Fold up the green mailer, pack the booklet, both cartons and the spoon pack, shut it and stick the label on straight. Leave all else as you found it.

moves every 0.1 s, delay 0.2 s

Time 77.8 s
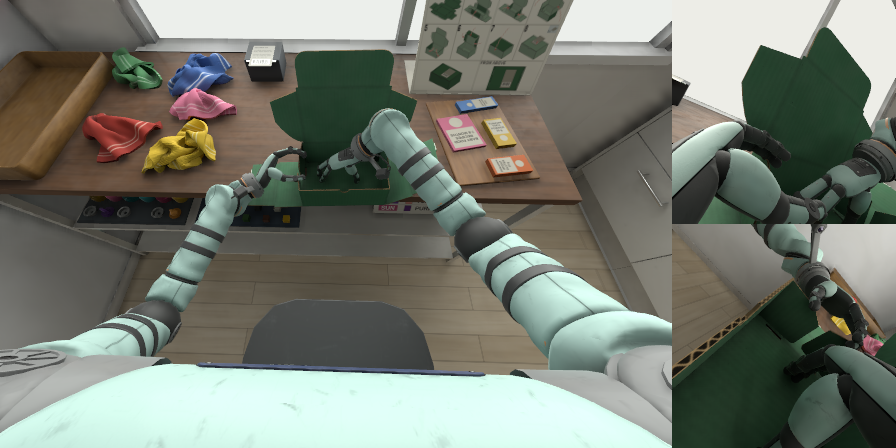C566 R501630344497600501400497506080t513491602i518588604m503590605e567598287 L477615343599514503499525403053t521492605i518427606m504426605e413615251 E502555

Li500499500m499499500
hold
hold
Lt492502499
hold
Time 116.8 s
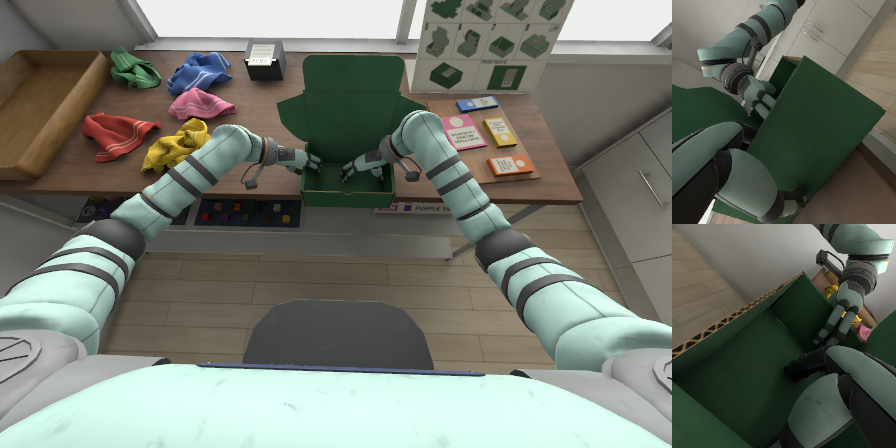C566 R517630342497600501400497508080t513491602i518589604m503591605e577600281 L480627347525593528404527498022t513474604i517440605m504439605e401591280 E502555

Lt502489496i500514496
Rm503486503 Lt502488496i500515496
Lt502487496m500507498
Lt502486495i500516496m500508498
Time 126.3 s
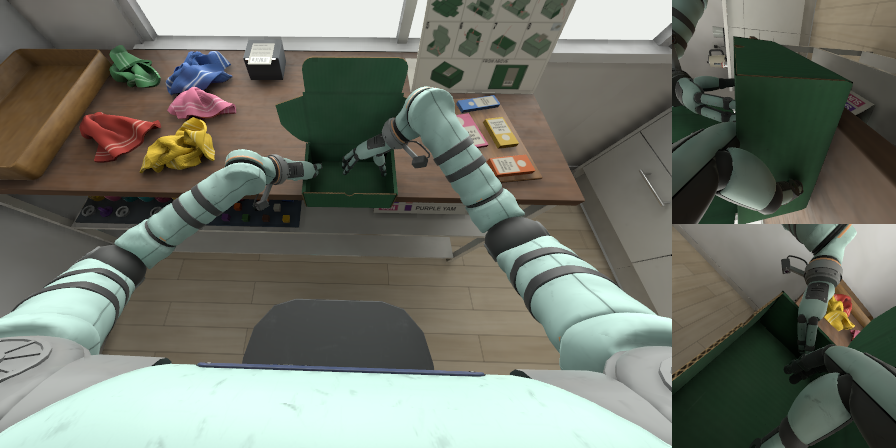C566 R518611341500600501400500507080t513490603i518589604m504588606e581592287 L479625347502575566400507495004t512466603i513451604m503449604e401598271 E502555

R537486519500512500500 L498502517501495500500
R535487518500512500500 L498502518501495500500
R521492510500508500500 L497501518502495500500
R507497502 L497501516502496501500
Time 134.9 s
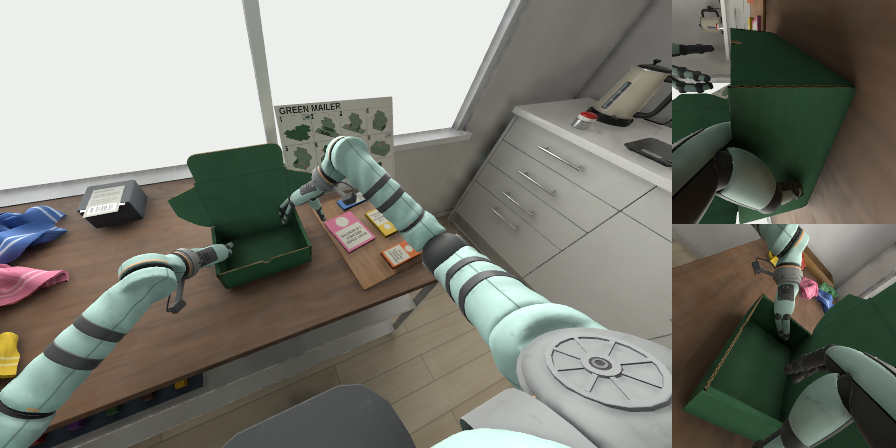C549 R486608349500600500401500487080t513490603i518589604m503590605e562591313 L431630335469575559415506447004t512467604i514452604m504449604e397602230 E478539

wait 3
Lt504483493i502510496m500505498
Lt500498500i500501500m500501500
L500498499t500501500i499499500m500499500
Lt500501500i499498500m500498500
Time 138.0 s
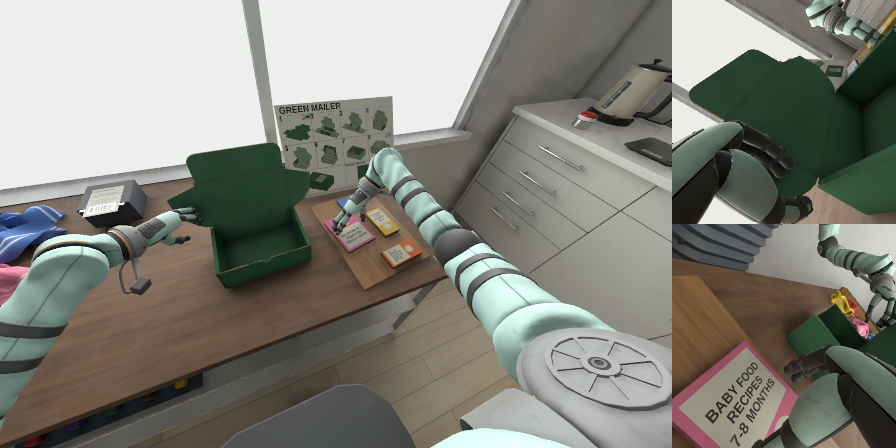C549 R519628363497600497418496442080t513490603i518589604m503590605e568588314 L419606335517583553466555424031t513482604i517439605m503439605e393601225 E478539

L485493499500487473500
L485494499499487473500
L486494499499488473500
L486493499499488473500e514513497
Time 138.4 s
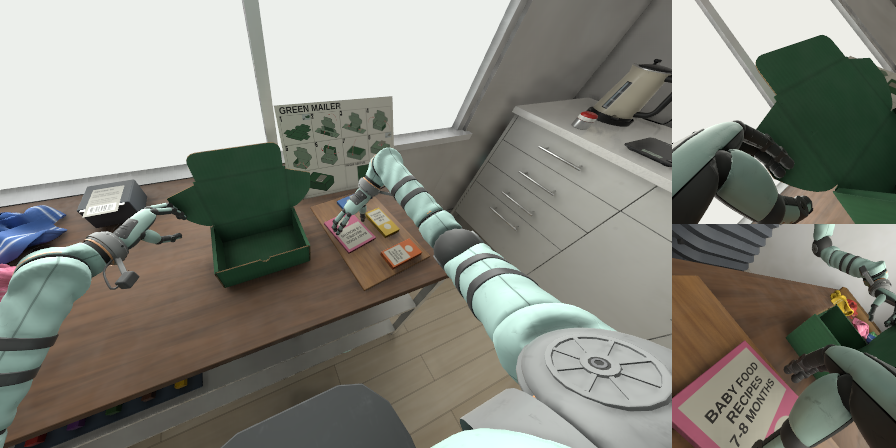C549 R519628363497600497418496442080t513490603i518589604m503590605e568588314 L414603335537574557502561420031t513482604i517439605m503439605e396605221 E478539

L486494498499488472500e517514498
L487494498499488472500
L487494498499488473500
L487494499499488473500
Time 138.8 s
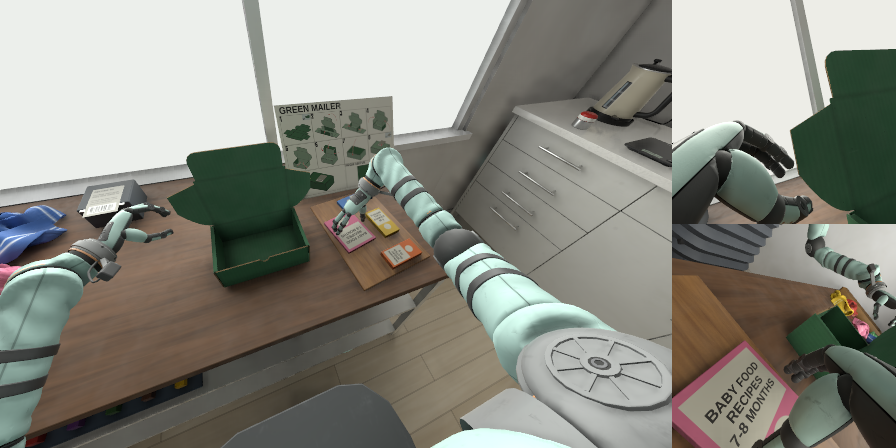C549 R519628363497600497418496442080t513490603i518589604m503590605e568588314 L408601335554555564540550423031t513482604i517439605m503439605e402611219 E478539

L487494499499487473500
L487494498499487473500
L488494498499488473500
L489494499499488473500
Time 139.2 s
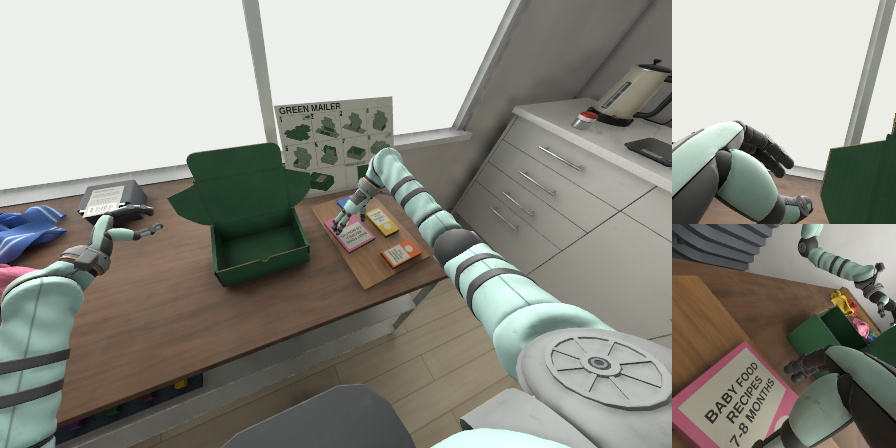C549 R519628363497600497418496442080t513490603i518589604m503590605e568588314 L401597334559528575573521435031t513482604i517439605m503439605e411616220 E478539

L491495499499490478500
L496497499500495489500
hold
L500498499
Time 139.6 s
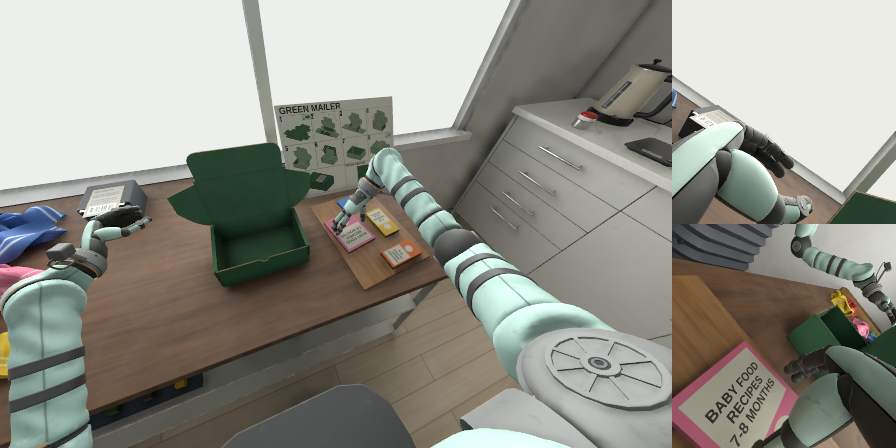C549 R519628363497600497418496442080t513490603i518589604m503590605e567588314 L398596335556514581582500443031t513482604i517439605m503439605e420619223 E478539

hold
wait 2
R501498499 L501497498
R501497499 L501496498
hold
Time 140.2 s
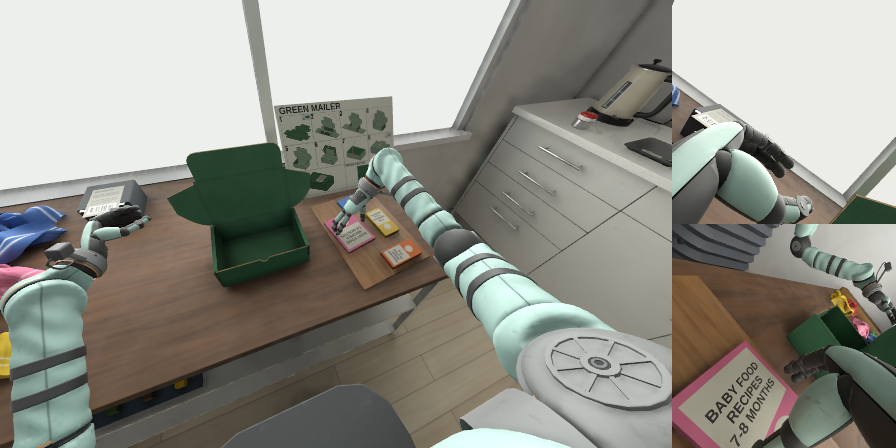C549 R519628363497600497418496442080t513490603i518589604m503590605e568588314 L398596334556514582582500443031t513482604i517439605m503439605e420619223 E478539

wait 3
Rt500498499i500503499m500501500
Rt500491496i500510495m500507497
Rt500485491i500515491m500514492
Rt499483489i500517487m500515490
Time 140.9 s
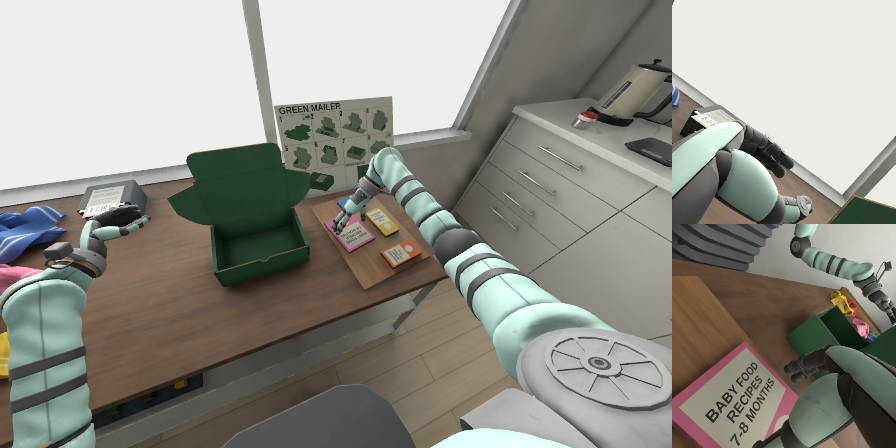C549 R519628363497600497418496442080t513487602i518593603m503591605e568588314 L398595334556514582582500443031t513482604i517439605m503439605e420619223 E478539

Rt499488490m500514489
Rt500493493i500507493m500509492
Ri500504496
hold
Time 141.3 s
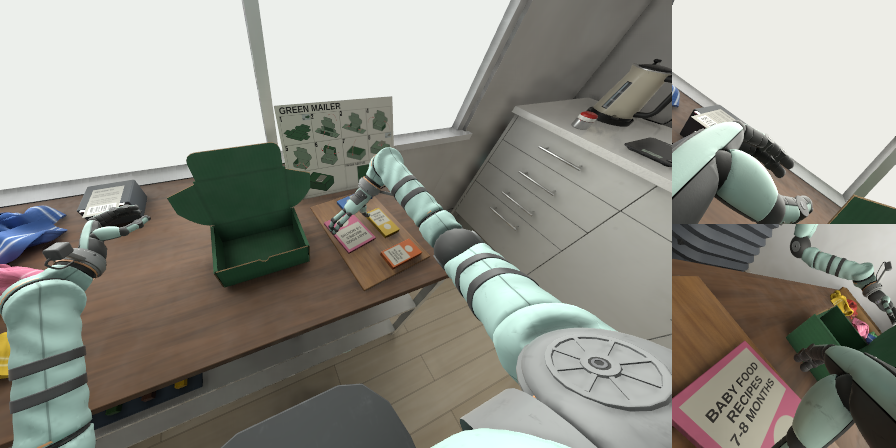C549 R519628363497600497418496442080t513470591i518609591m503608593e568588314 L398595334556514582582500443031t513482604i517439605m503439605e420619223 E478539

R500499499t500501502i500497503m500498502
R500507499t500507507i500490508m500492507
R501516499t500512509i500487510m500489509
R501516499i500485509m500488508
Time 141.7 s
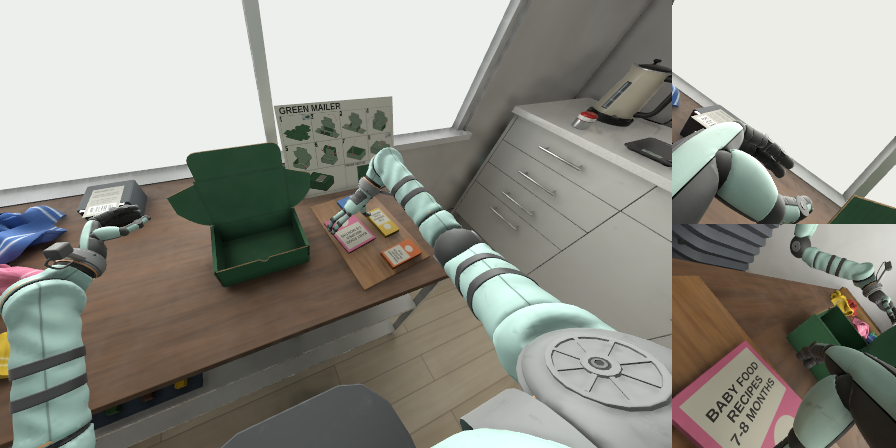C549 R519629363496600497418496442080t513471592i518607593m503608593e567588314 L398595334556514582582500443031t513482604i517439605m503439605e420619223 E478539

R500509499t500507504i500491505m500488508
R500503498t500504502i500494503m500495503
Rt500498499i500496501m500501499
Rt500500499i500493503m500500499
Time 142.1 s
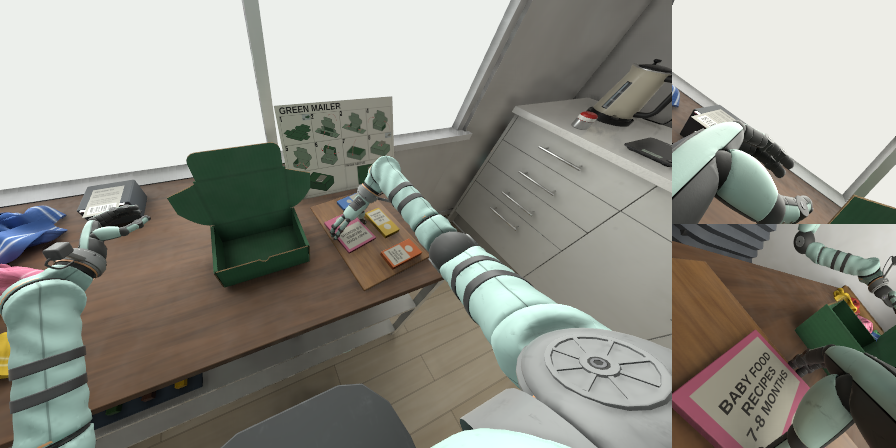C549 R519634363496600497418495442080t513479598i518597600m503596602e566590314 L398595334556514582582500443031t513482604i517439605m503439605e420619223 E478539

Rt500505502i499490504m500497500
Rt500509504i499489504m500495501
Rt500510504i499489504m500494502
Rt500513505i500486505m500493503
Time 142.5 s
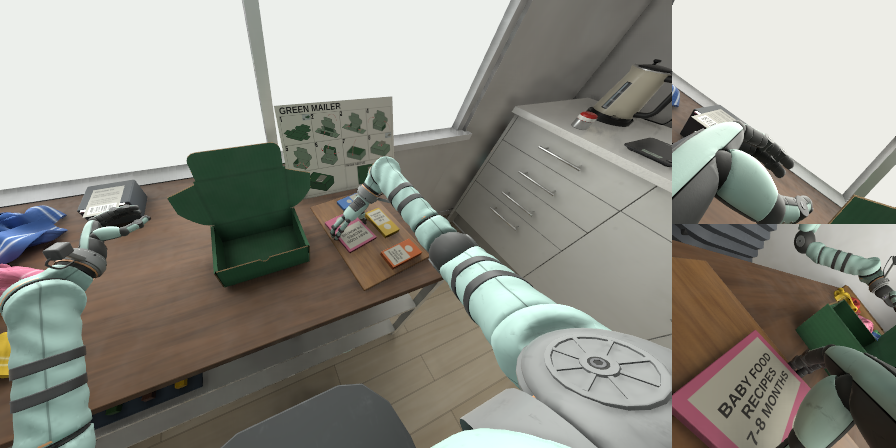C549 R519634363496600497418495442080t513480598i518594601m503595602e566590314 L398595334556514582582500443031t513482604i517439605m503439605e420619223 E478539

hold
Rm500493502
hold
R501499499
R501492499
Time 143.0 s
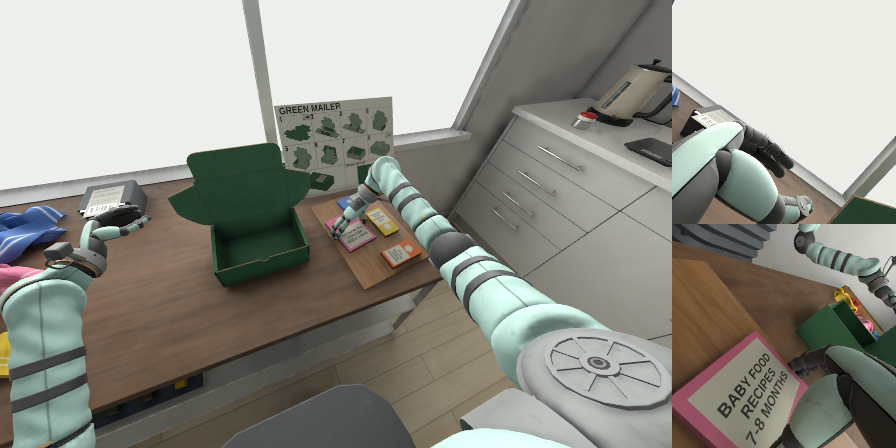C549 R519634363496600497418495442080t513481599i518594602m503594603e566590314 L398595334556514582582500443031t513482604i517439605m503439605e420619223 E478539

R500482499
R499469498501502500500
R497460496500506500500
R489465492500515500500
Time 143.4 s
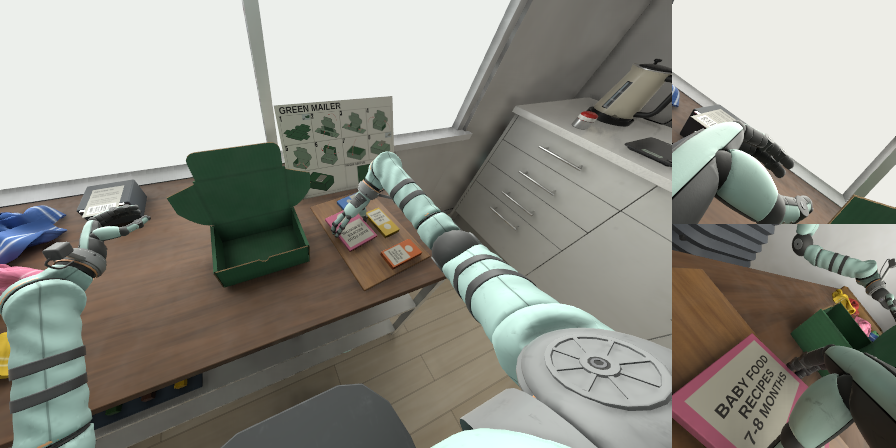C549 R519625363497600498417496444080t513481599i518594602m503594603e569588314 L398595334556514582582500443031t513482604i517439605m503439605e420619223 E478539

R481475488500525499500
R477482486500532499500e511516487
R475485485500535499500e507517486
R472486484500535499500e503513489
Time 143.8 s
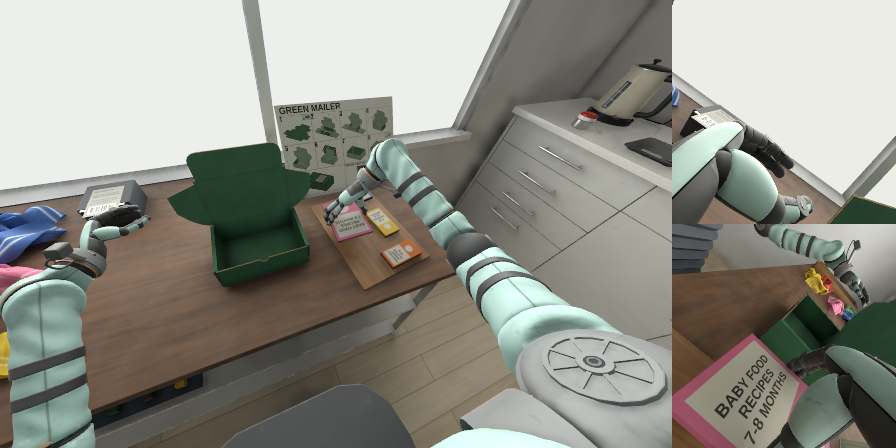C549 R511615358499600500402499482080t514481599i518594602m503594603e575590311 L398595334556514582582500443031t513482604i517439605m503439605e420619223 E478539

R468487483500535500500e497510493
R462490482500535500500e488510496
R456492482501535501500e477509500
R450494482501535501500e465509502 L500499499
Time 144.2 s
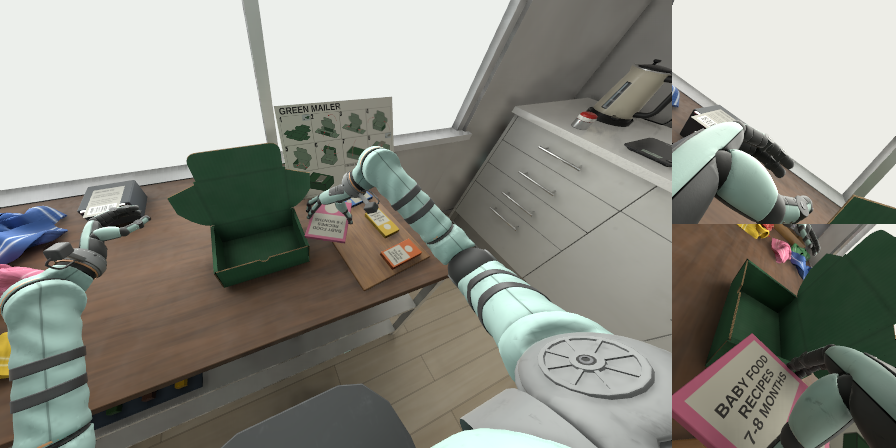C549 R498611352500600500404500529080t514481599i518594602m503594603e574596308 L398595335556514582582500443031t513482604i517439605m503439605e420619223 E478539

R446496482501535502500t499513504e452509501
R443497482502536502500e441508498
R442498481502535501500e433505493
R450505485502528501500
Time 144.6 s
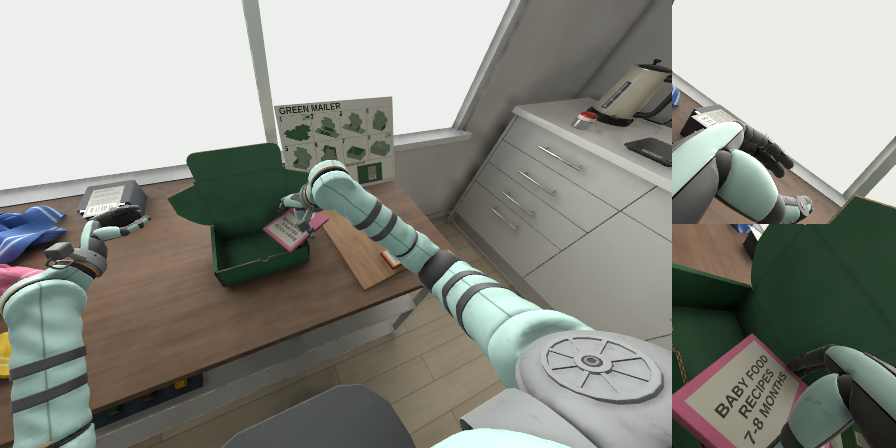C549 R474610344498600502433498574080t514481599i518594602m503594603e554599307 L398595334556514582582500443031t513482604i517439605m503439605e420619223 E478539

R462513491502521501500
R479525498501512500500
R494534502
R501538502
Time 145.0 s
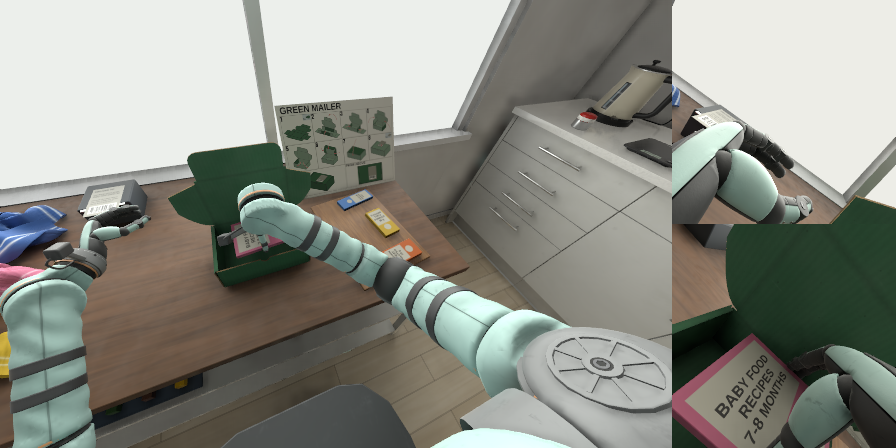C549 R458616341498600504461496592080t514481599i518594602m503594603e536600303 L398595334556514582582500443031t513482604i517439605m503439605e421619223 E478539

R502538501e510505498
R502531500e507503499
R502522500e504502499
R502512500
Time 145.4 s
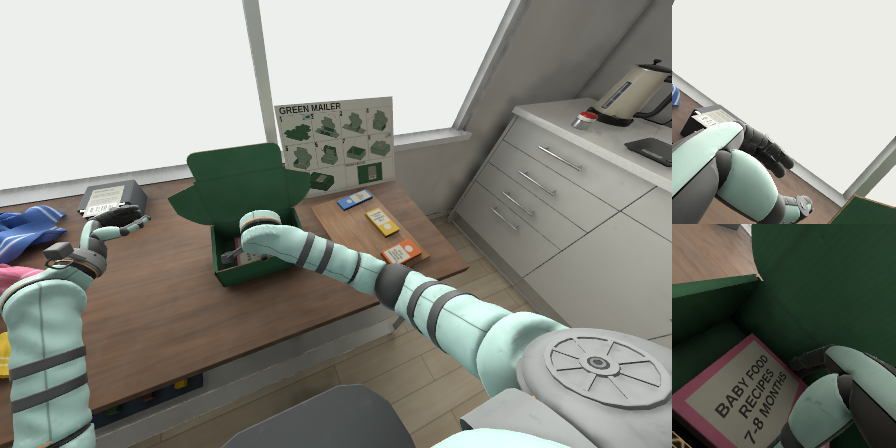C549 R457632341498600504461495592080t514481599i518594602m503594603e539603301 L398595334556514582582500443031t513482604i517439605m503439605e420619223 E478539

hold
Rt498513504i500487504m501493501
hold
hold
hold
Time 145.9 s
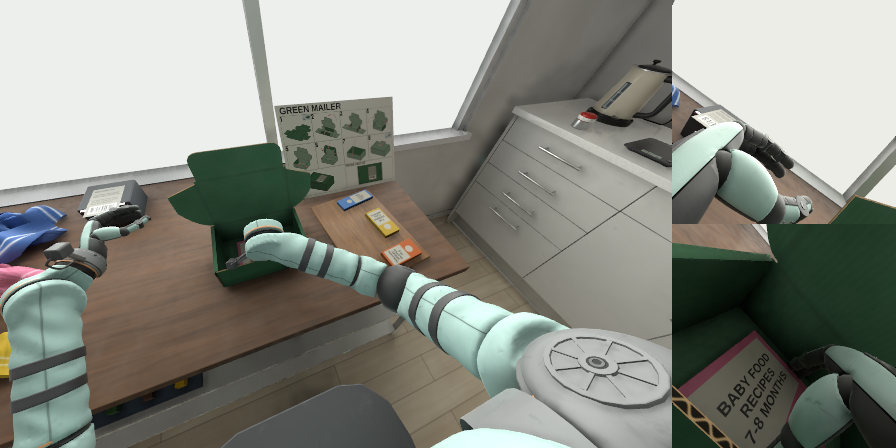C549 R457635342498600504461496592080t513481599i518594602m504594603e539603301 L398595334556514582582500443031t513482604i517439605m503439605e420619223 E478539

hold
R502499499
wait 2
Rt499512504i499490504m500494501
R501500499t498504502i500496502m500498501
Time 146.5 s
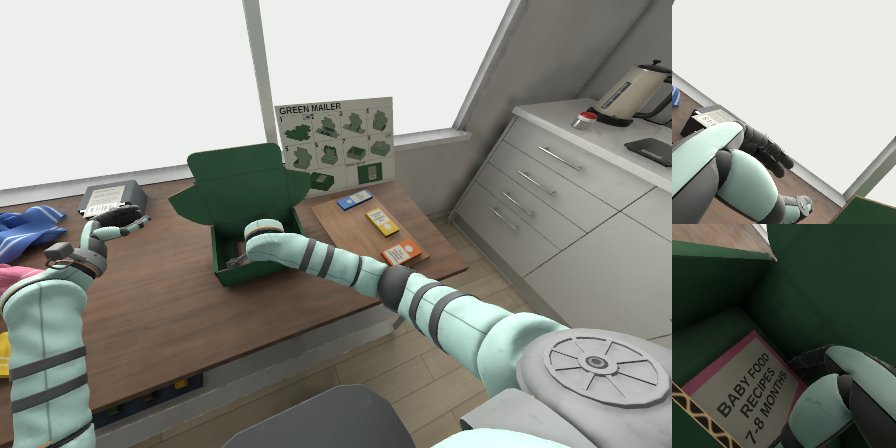C549 R457635342498600504461495592080t513481599i519595602m504595603e540603301 L398595334556514582582500443031t513482604i517439605m503439605e420619223 E478539

R501499499t500499500i500500499m500501500
R501497499t500499499i500501499m500501499
R501491499t498499499i500503498m500502498
R501482499t500498498i500505497m500502498
R501467500t501496496i500509494m500505496
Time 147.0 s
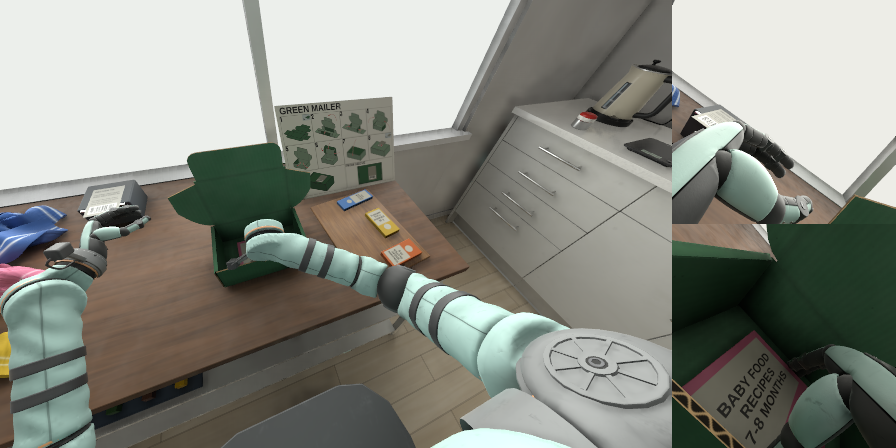C549 R457635342499600504461496592080t513480598i519595602m504596602e540603301 L398596334556514582582500443031t513482604i517439605m503439605e420619223 E478539

R501457500t499498498i500507495
R501470499t501500500i500505496
R500489499t500501501i499502498
Ri499502497
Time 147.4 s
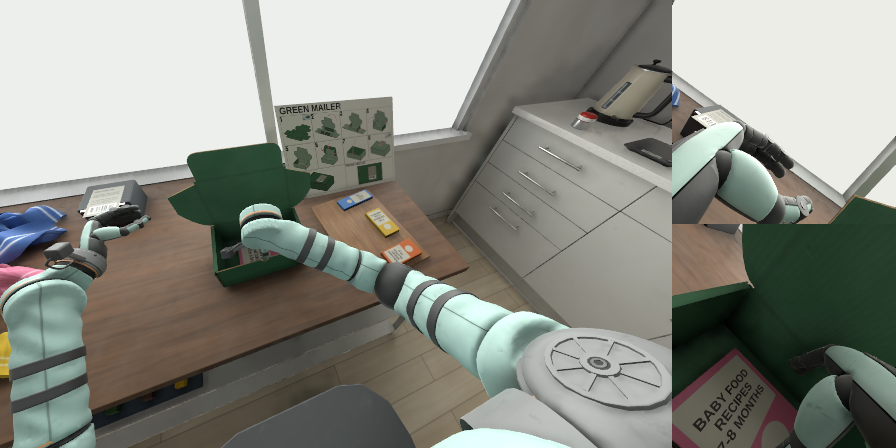C549 R458620342498600504461496592080t512477596i518600599m504601598e537601302 L398595334556514582582500443031t513482604i517439605m503439605e420619223 E478539

hold
R502495498t500502501i500495502m499498502e501497503
R504478492t500508505i500490506m499492506e499495504
R510464488t500512507i500488507m500488507e501492508
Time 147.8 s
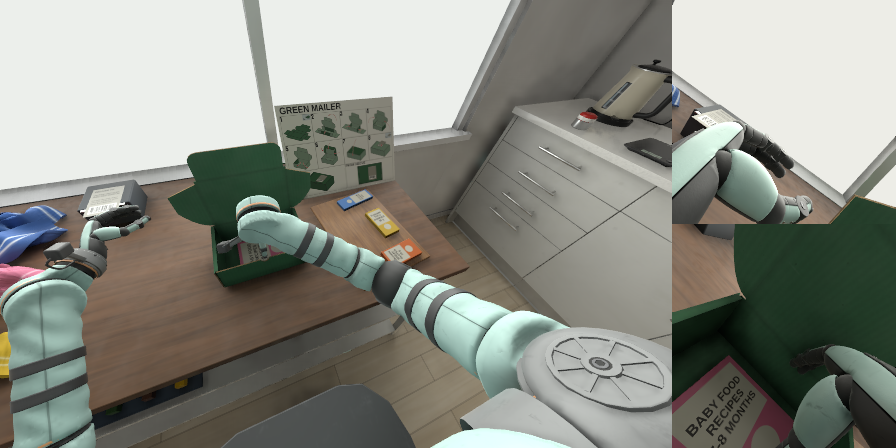C549 R457620342499600504461496592080t513478597i517600598m504601598e537601302 L398596334556514582582500443031t513482604i517439605m503439605e420619223 E478539

R530473491499499500500i500492504m500488505e520499507
R552489497t500508503i500494502m500494502e540509502
R563497501498499499500t500502501i500498501m500501500
R564499501498498498500t500507502i500496501m500499500
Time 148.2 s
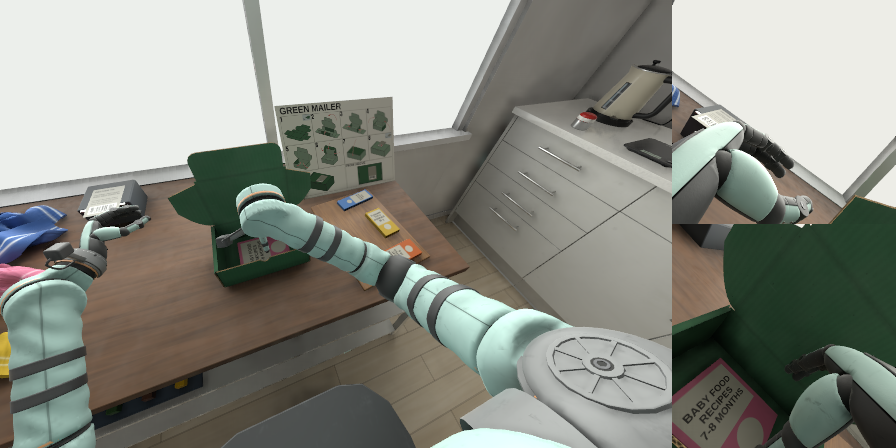C549 R467610338498600504460496592080t512489603i517589604m503589605e546602304 L398596334556514582582500443031t513482604i517439605m503439605e421620223 E478539

R563500501498498498500t501500500i500499500m500499500
R562501501498498499500t500504501i500495502m500496501
R563503502498498499500t500499500i500501500m500498501
R563504502499498499500t500499500m500499500
